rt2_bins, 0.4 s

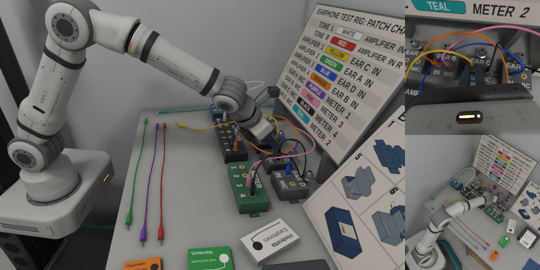R 744 96 871, 57 28 -77, 45 -89 1, 10. Camera 640 -533 1281, -14 84 -53, 99 15 -1

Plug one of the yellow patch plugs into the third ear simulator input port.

0 128 128 119 128 128 128 255
